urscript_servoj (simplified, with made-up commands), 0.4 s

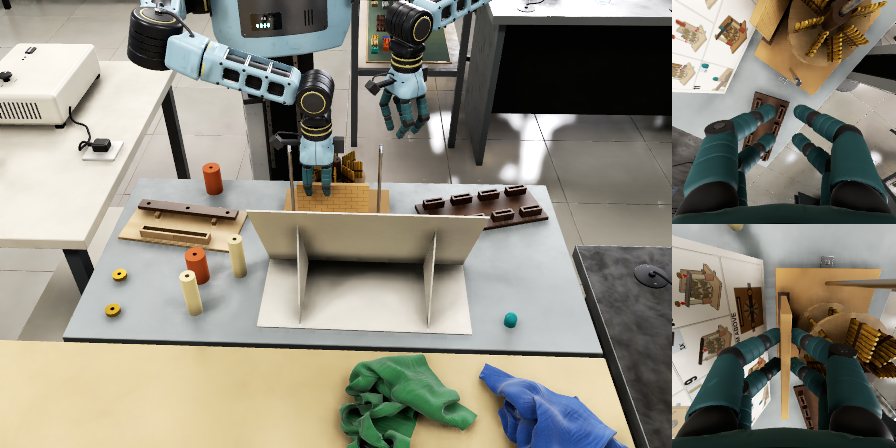R joints 95 11 -108 86 -83 74 87, 454 9 971, -2 0 -100, -97 23 2, 3, tips 19 -8 131, 19 11 131, -19 11 131, -19 -9 130. L joints 111 57 -109 122 -81 84 -99, 403 199 1062, 0 0 -100, -94 -33 0, 18, tips 18 18 131, 19 -17 131, -19 -17 131, -19 17 131. Torso joints 773. Base. Camera 1461 -152 1754, -74 15 -65, 20 98 -1
right: servoj([1.6568, 0.1951, -1.8843, 1.5033, -1.4472, 1.2877, 1.5110])
right: rq_move(248)
right: set_thumb([0.019, -0.008, 0.131])
right: set_index([0.019, 0.011, 0.131])
right: set_middle([-0.019, 0.011, 0.131])
right: set_ring([-0.019, -0.009, 0.130])
left: servoj([1.9341, 0.9992, -1.8958, 2.1260, -1.4200, 1.4586, -1.7201])
left: rq_move(214)
left: set_thumb([0.018, 0.018, 0.131])
left: set_index([0.019, -0.017, 0.131])
left: set_middle([-0.019, -0.017, 0.131])
left: set_ring([-0.019, 0.017, 0.131])
set_torso([0.773])
set_base([0.000, 0.000, 0.0000])

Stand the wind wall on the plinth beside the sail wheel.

right: servoj([1.6625, 0.1981, -1.8803, 1.5081, -1.4435, 1.2920, 1.5120])
right: rq_move(236)
right: set_thumb([0.019, -0.011, 0.131])
right: set_index([0.019, 0.015, 0.131])
right: set_middle([-0.019, 0.015, 0.131])
right: set_ring([-0.019, -0.012, 0.131])
left: set_middle([-0.019, -0.018, 0.131])
set_base([0.000, 0.000, 0.0001])
